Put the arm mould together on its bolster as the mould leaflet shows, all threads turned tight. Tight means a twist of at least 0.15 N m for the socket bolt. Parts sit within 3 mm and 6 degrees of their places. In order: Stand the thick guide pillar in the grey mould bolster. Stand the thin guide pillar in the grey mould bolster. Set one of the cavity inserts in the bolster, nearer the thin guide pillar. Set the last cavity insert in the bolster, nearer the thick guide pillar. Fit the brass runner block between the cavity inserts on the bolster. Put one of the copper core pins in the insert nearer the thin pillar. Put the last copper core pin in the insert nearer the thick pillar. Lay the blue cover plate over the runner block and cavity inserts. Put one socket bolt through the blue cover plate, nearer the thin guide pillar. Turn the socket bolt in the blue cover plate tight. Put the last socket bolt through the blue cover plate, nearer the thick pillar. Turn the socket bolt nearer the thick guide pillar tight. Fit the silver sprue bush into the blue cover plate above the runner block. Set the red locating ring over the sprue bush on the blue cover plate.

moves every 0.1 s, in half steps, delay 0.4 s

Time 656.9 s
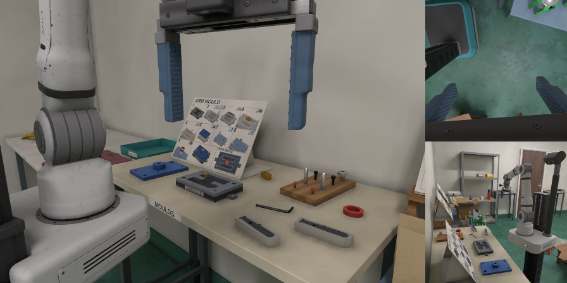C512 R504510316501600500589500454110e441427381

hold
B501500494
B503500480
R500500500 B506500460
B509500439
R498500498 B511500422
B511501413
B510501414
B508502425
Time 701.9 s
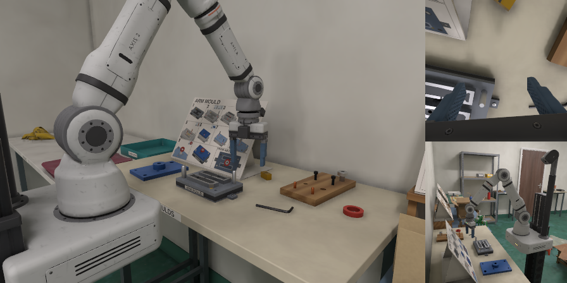C512 R531566468500600500579500439094e478441429

R539532549500522498500
R529536553500516498503
R521534551500514500500
R515526538502510500500
R508512518
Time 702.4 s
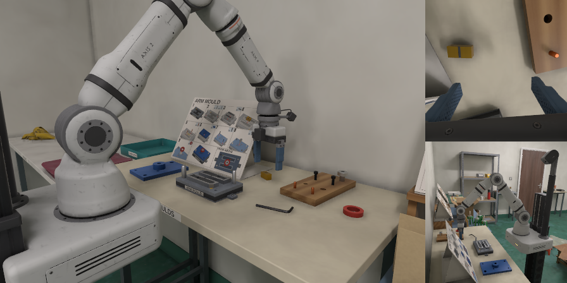C512 R545571476500600500545500411097e489450435

R502502506
hold
R500500500500500500500
hold
R500508504500502500500
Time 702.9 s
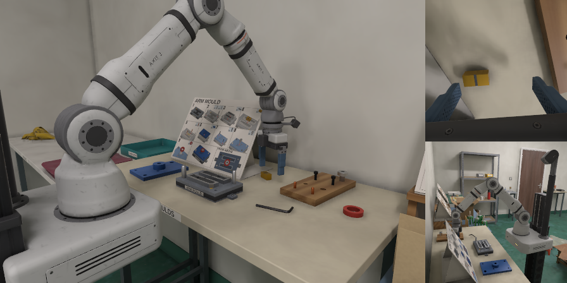C512 R548576484500600500538500408100e493456441

R500520508
R498528510500502500500
R498526506
R500516502
R500508500
hold
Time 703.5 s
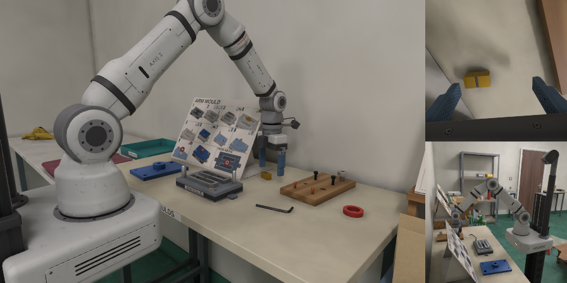C512 R548579485500600500537500407100e494458443

R498500498500500500460
R500498500500500500460
R500498500500500500460
hold
R500500500500500500460
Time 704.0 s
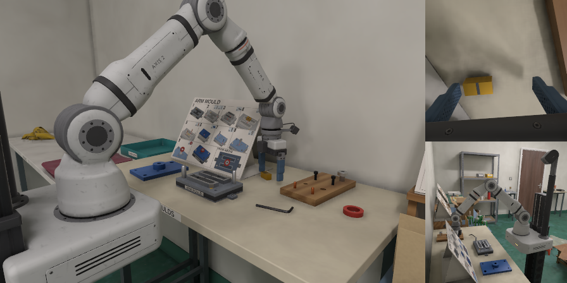C512 R548582485500600500537500407100e495459443

R500500498500500500460
R500500498500500500461
hold
hold
hold
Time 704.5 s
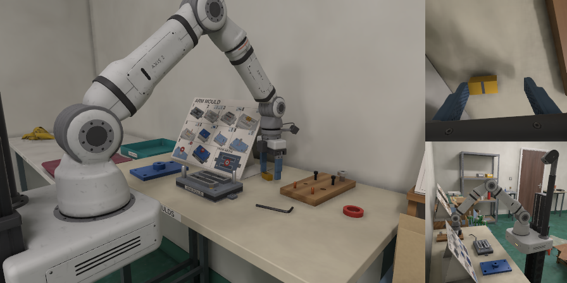C512 R548582485500600500537500407068e495459443

hold
hold
hold
R500500500500500500490
hold
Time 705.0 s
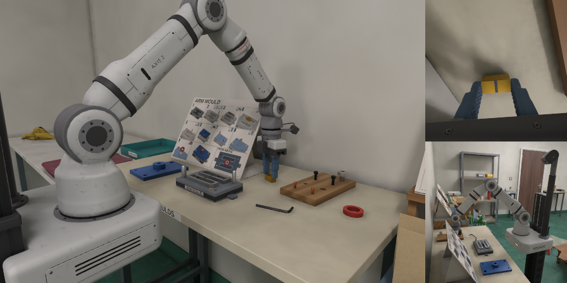C512 R548582485500600500537500407039e495459443

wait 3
R500480498
R496458494
R479434477500494500500
R455424459500488500500
R435428444500484500500
R422440440500482500500
R407456448498480500500
R397468461498478500500
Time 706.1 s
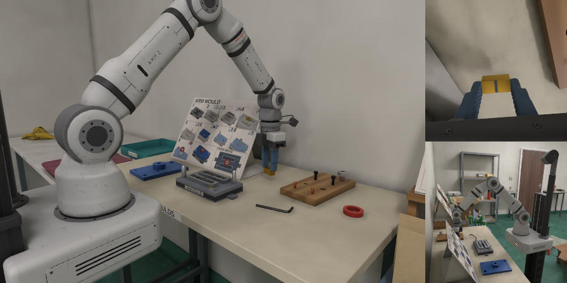C512 R544571481500600500541500409039e489451438

R389482477498478502500
R386492489500478502500
R384498495500478502500
R388504497500480500500
R408518498502484494500
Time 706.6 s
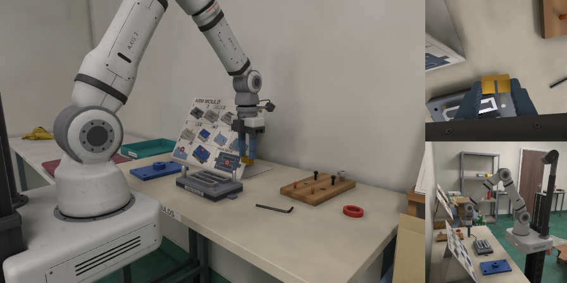C512 R521561470501600500556499417039e470436427

R434534500504490488500
R466544501504496482500
R488542502505500480500
R500528502504500486500
hold
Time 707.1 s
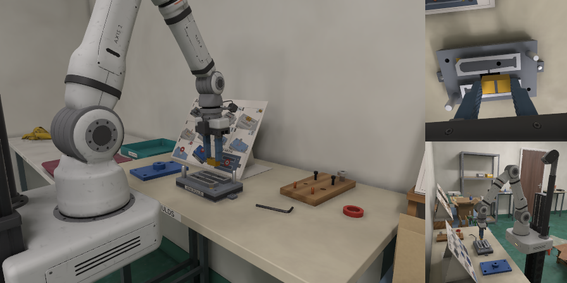C512 R497564469505600501568498426039e458432424

hold
hold
R500500500
R500506500
R500508500
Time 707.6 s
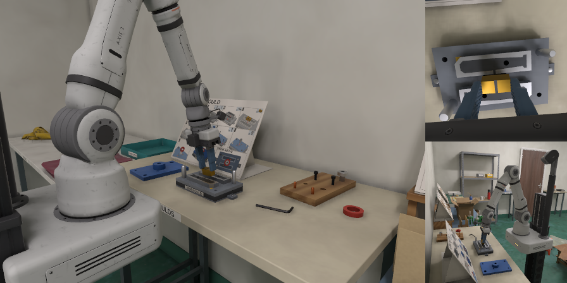C512 R495570469514599504567493426039e458433427

R498508500
hold
R498502498
R500502498496500504500
R500504500490502510500
R502506502488502514500
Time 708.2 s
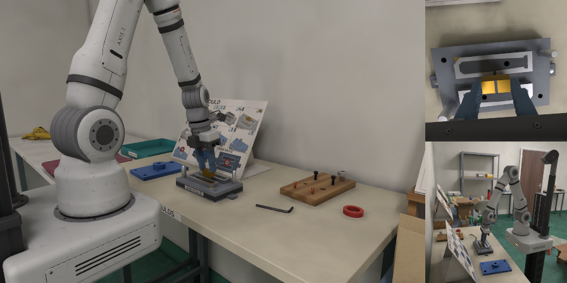C512 R495572469514599504567493426039e459433429

R502508502490500512500
R502510500494500508500
R500510500
R500510502
hold
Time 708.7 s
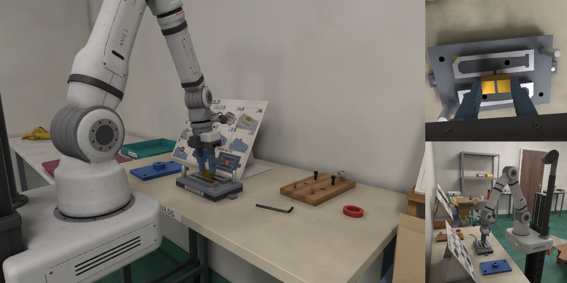C512 R495573469509600498567493426039e461435431

R498502502502500500500
R498502502504500504500
R500504500508500506500
R500508500508500506500
R500508500506500504500
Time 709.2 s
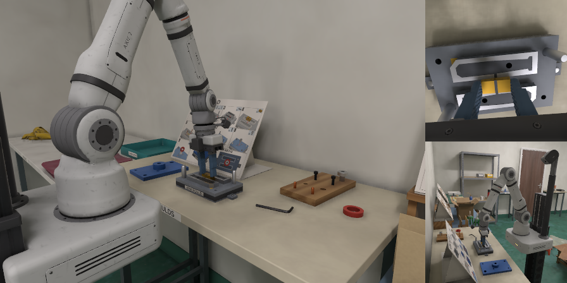C512 R495575470505600495567493426039e463437434

R500506500
hold
hold
R500500500500500500511
hold
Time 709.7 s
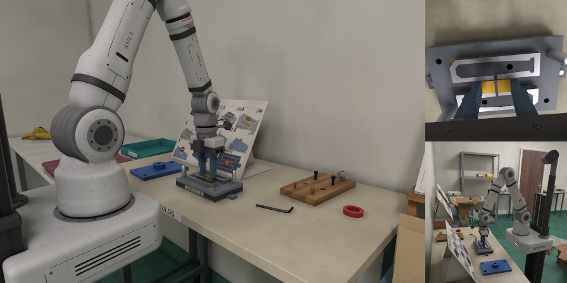C512 R495577470502600500568499426039e465437433

hold
hold
hold
R502484500
R504464498
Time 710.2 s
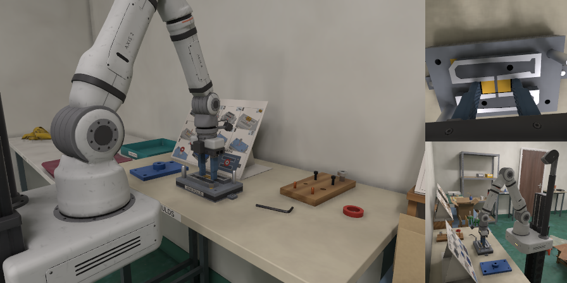C512 R495577470501600500568500426050e466437434

R524446491500500502500
R551440481498500502496
R581454472
R599476467500500500493
R607492463
R611498461500500500497
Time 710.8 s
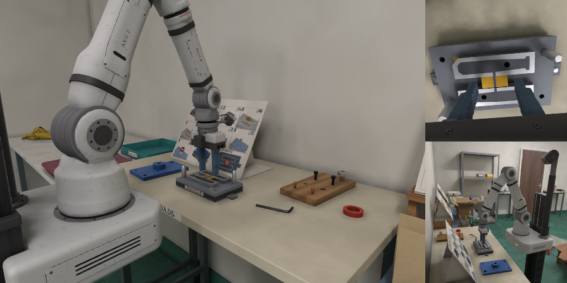C512 R498569468500600500568500426050e463434427

R609500461
R609500461498500500497
R611500463
R611500463500500498497
R609500463500502498500
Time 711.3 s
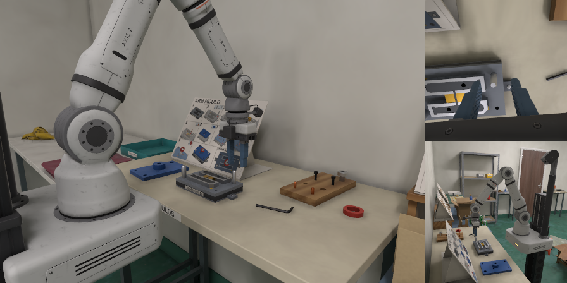C512 R524565460499600501568501426040e474437423

R609500463
R607508465
R601520465
R577532472
R546540483500500498497
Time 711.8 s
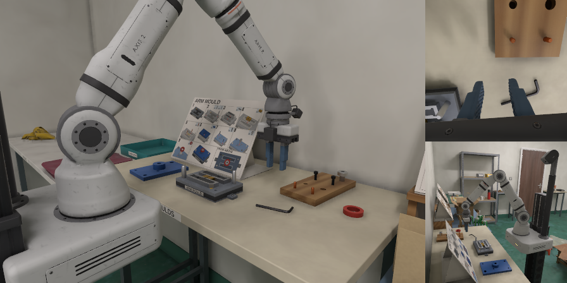C512 R551565450500600500567501426034e490445421

R518532494
hold
hold
hold
hold
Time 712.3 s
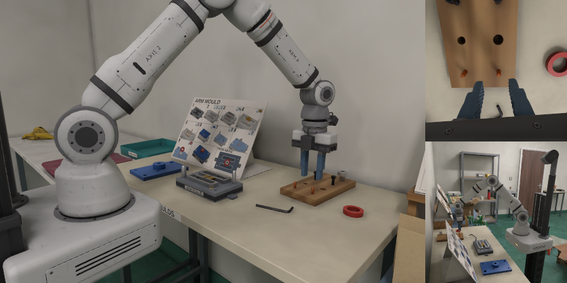C512 R570571444500600500567500426033e502454420

hold
hold
R500514500500500500492
R500530500500500500489
R500540500
R500534500
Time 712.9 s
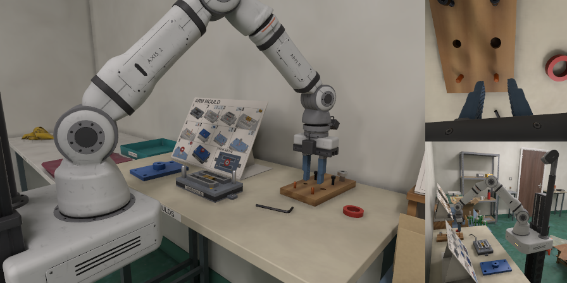C512 R570572444500600500567500426031e502454420

R498520498
R500508500
hold
R500500500500500500480
hold
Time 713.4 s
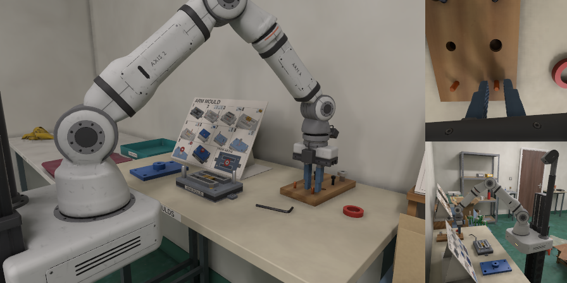C512 R570580444500600500567500426020e505458421

hold
hold
hold
hold
hold
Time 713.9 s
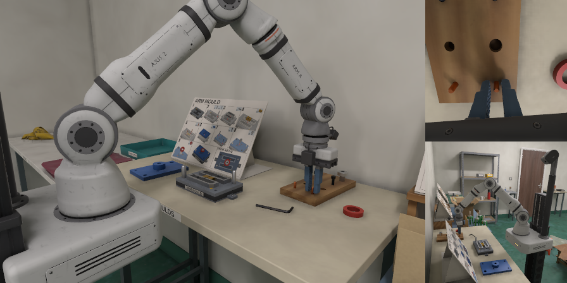C512 R570580444500600500567500426011e505458421

hold
R500476500
R498450500
R490420504
R476408509
R445422523
R413450534
R391478543
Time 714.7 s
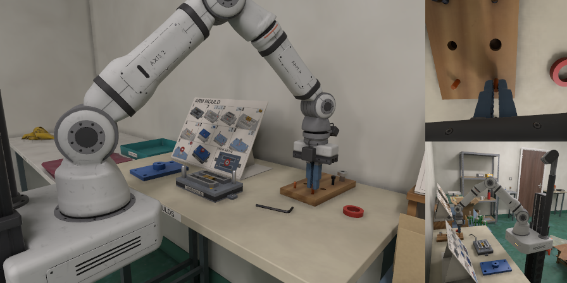C512 R570575444500600500567500426006e503456421

R385492545
R385500545
R385500545
R385500545
R385500545
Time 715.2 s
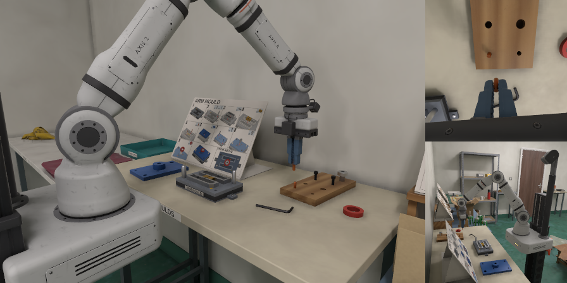C512 R552560451501600500567499426006e484441421

R385502545
R389506545
R405520540
R427534530
R455546519
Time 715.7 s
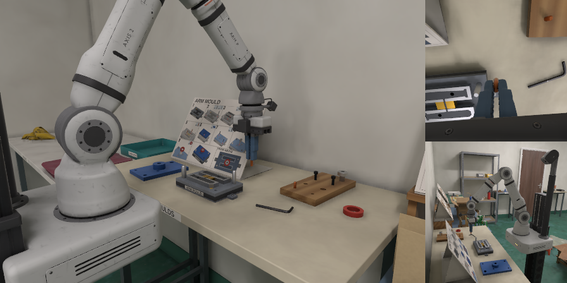C512 R523560462501600500567499426006e468435423

R478548509
R494532504
R500512500
R500500500
hold
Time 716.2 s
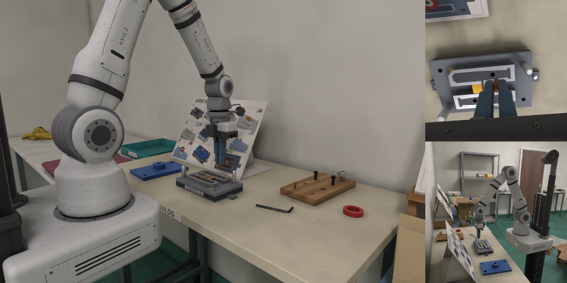C512 R504567470500600500567500426006e465435429

hold
R500502500
R500506500
R500510500
R500510500
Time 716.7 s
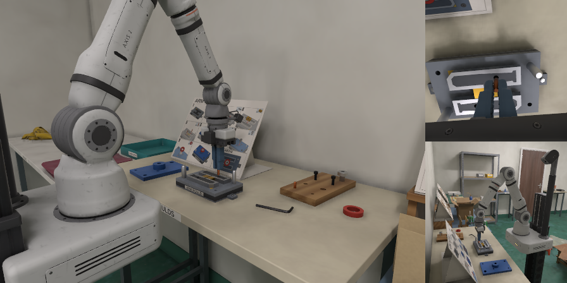C512 R504570470500600500567500426006e466436430

R500510500
R500510500
R500510500
R500510500
R500510500
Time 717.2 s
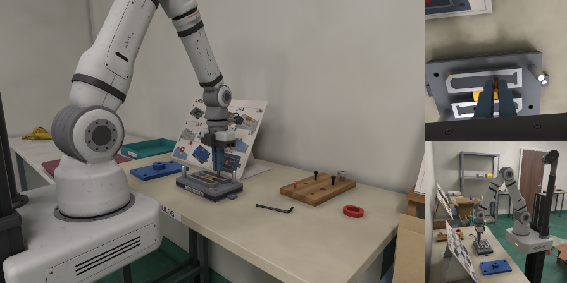C512 R504572470500600500567500426006e467437431

R500510500
R500508500
hold
hold
R500502500500500500512
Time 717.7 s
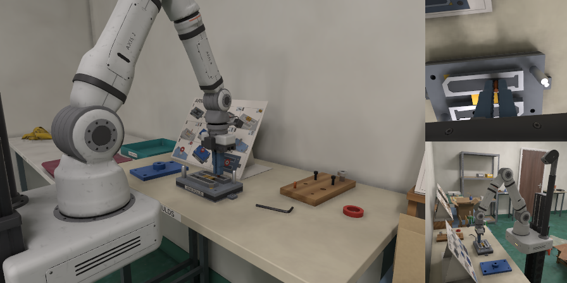C512 R504575470500600500567500426006e469438433

hold
hold
hold
R500494500
R500476498
R508458498
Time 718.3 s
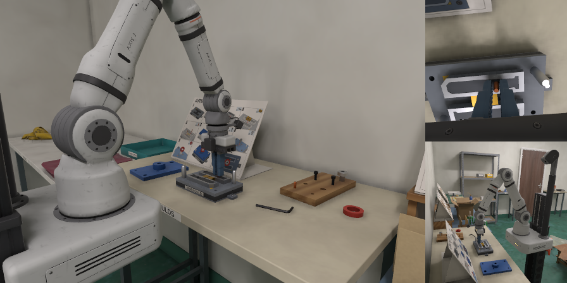C512 R504575470500600500567500426014e469438433

R534448491
R566454484500500500504
R597470475
R611486471500500500508
R617496469
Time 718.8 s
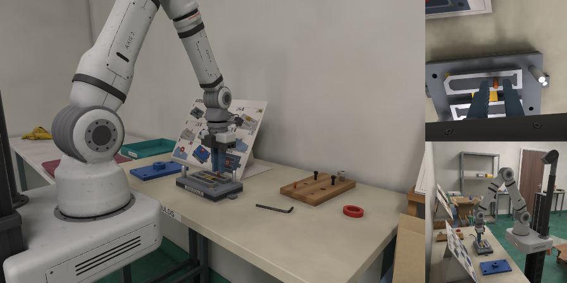C512 R505570470500600500567500426018e467436429

R619500471498500500503
R619500469
R617502471500500500503
R613510471
R605520473500500498500
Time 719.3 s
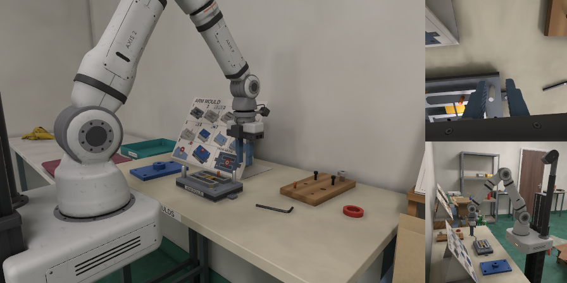C512 R530565464500600500567500426029e478440426

R577534480
R542540489
R516530496
hold
hold
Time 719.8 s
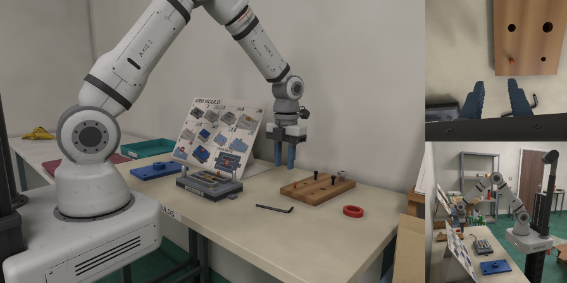C512 R558567457499600500567500426032e495450425

hold
hold
R498514500500500500491
R498530500500500500488
R498538500
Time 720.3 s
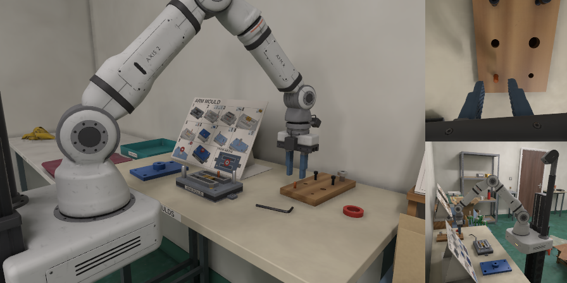C512 R561572456500600500567500426032e497452426

R500534500
R500520500
R500508500
hold
R500500498500500500480
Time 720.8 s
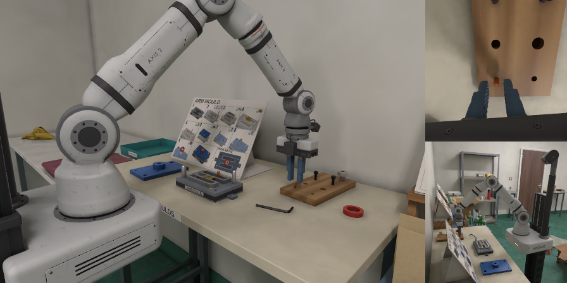C512 R561578456500600500567500426020e500455427

hold
hold
hold
hold
hold
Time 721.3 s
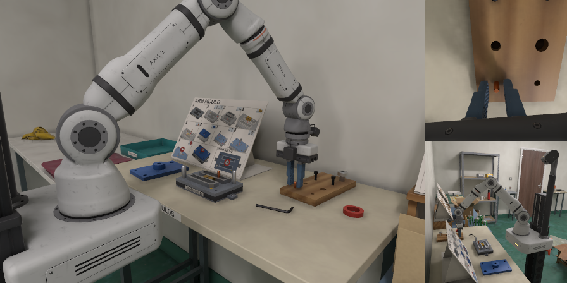C512 R561580456500600500567500426014e501456427

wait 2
R498480500
R498456500
R494426502
R484412504
R454420509
R422442514
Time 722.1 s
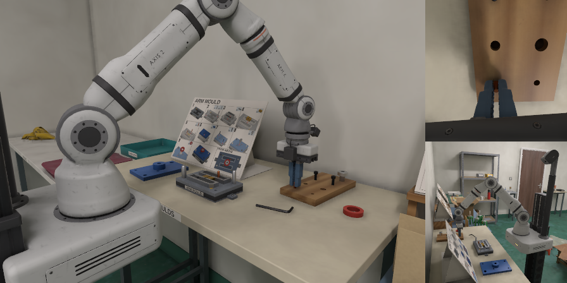C512 R561578456500600500567500426006e499454427

R398470517
R389488519
R387500519
R387500521
R387500521
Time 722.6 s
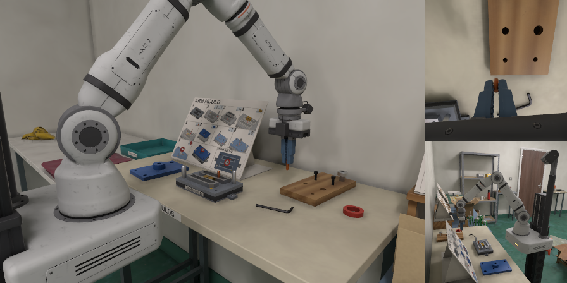C512 R553561457500600500567500426006e488444424

R387500521
R387500519
R387500519
R389504519
R393510521
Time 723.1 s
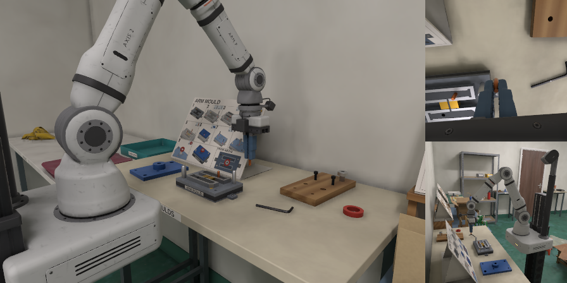C512 R522560463501600500567499426006e468434423

R412522518
R434534512
R462544507
R482544504
R494530502
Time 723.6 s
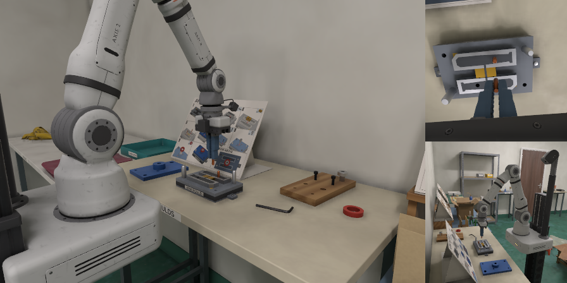C512 R494561468501600500567499426006e455431422

hold
hold
hold
hold
hold
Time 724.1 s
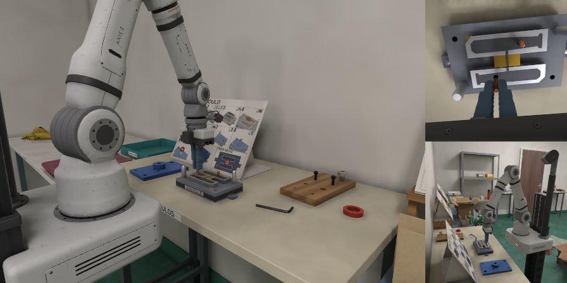C512 R487570469500600500567500426006e458433428

R500504500
R500508500
R500510500
R500510500
R500510500
R500512500
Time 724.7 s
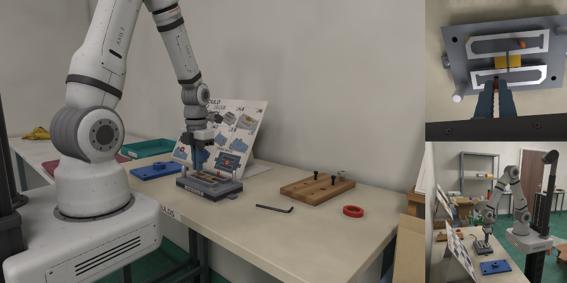C512 R487571469500600500567500426006e458433429

R500510500
R500510500
R500510500
R500510500
R500506500
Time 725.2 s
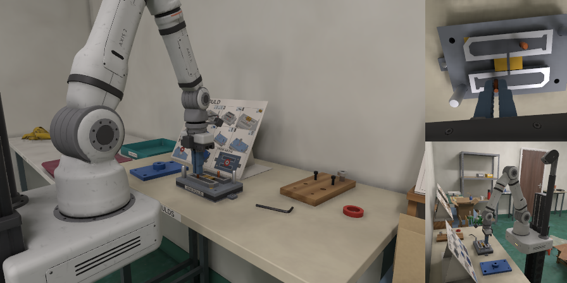C512 R487573469500600500567500426006e460434431

hold
hold
R500502500500500500512
hold
hold
hold
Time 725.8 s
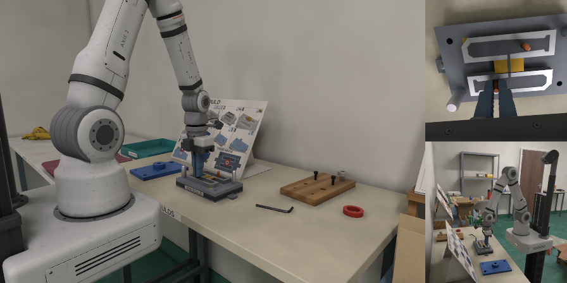C512 R487575469500600500567500426006e461435432

R500488500
R500470500
R492456512500500500503
R475450529
R457458553500500500511
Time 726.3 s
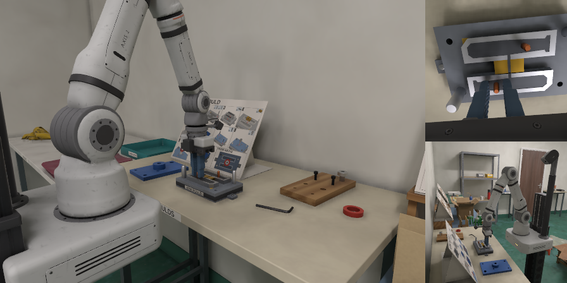C512 R487575469500600500567500426018e461435432

R440474568
R430490580500500500513
R428498584
R428500584500500500513
R428500584
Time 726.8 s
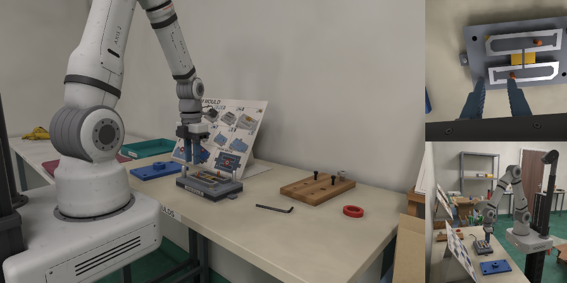C512 R480565478500600500567500426032e453432429

R428502584502500502513
R428504586
R432512580502500502509
R438524574
R452538557
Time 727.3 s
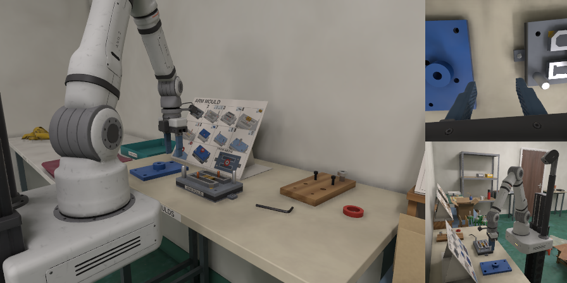C512 R461565499501600499567499426063e446435440

R471544533500500500500
R488536514
hold
R500504500
hold
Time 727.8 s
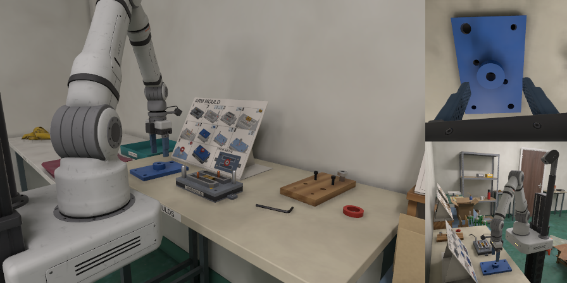C512 R448571515500600500567500426072e441443453

hold
R500514500500500500491
R500530498500500500488
R500538498
R500534500
R500520500
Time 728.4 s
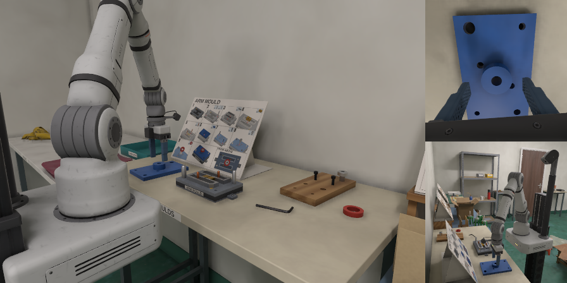C512 R447574515500600500567500426072e441444456

hold
hold
R500500498500500500476
R500500500
hold
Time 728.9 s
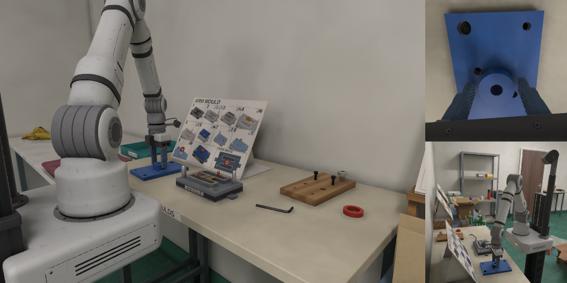C512 R447581515500600500567500426060e442448460

hold
hold
hold
hold
hold
